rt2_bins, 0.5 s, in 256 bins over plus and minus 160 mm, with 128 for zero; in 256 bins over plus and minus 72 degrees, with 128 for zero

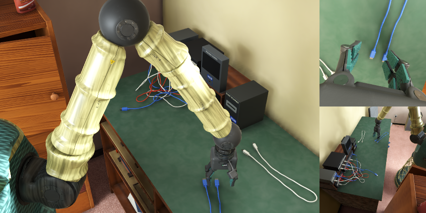R 258 -703 883, 13 1 -99, -9 100 0, 66. Base. Camera -583 -614 1862, 78 11 -62, 11 -99 -3

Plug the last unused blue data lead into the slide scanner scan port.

0 127 133 96 129 128 126 201 128 128 128
